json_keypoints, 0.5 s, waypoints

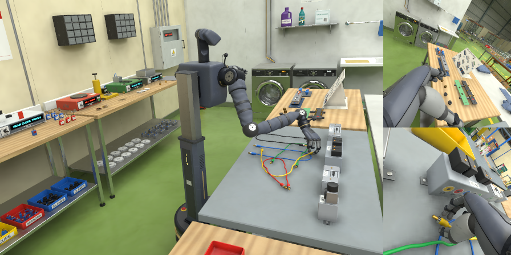R 206 -664 24, -13 2 -99, -27 -96 2, 22, tips 15 29 125, 23 65 125, 6 66 125, -10 40 66, -21 39 60. L 481 4 385, 38 -81 -45, -91 -42 -2, 96, tips 15 12 123, 21 -106 124, 4 -106 125, -13 -107 122, -28 -104 102. Base. Camera -1370 -1366 778, 64 69 -33, 71 -70 -8
{"right": {"points": [221.4, -666.5, 142.8, 211.5, -643.9, 23.5, 200.1, -684.1, 24.2], "thumb": [14.7, 28.8, 124.5], "index": [23.4, 65.5, 125.3], "middle": [6.2, 65.7, 125.0], "ring": [-9.9, 40.2, 66.1], "little": [-21.4, 39.2, 59.8]}, "left": {"points": [434.9, 100.7, 439.1, 427.8, -20.6, 384.3, 533.2, 27.6, 386.6], "thumb": [15.0, 12.0, 123.1], "index": [21.1, -105.7, 124.2], "middle": [4.0, -106.2, 125.3], "ring": [-12.6, -106.9, 121.5], "little": [-28.1, -104.4, 102.2]}, "base": [0.0, 0.0, 0.000]}

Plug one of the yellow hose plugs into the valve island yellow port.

{"right": {"points": [218.5, -665.8, 135.7, 208.6, -642.5, 16.4, 197.0, -683.7, 17.0], "thumb": [14.7, 28.0, 124.8], "index": [23.4, 65.8, 125.4], "middle": [6.2, 66.0, 125.1], "ring": [-10.0, 40.4, 66.2], "little": [-20.9, 39.2, 59.4]}, "left": {"points": [434.8, 100.9, 439.3, 427.7, -20.5, 384.6, 533.2, 27.8, 386.9]}, "base": [0.4, 0.0, 0.000]}
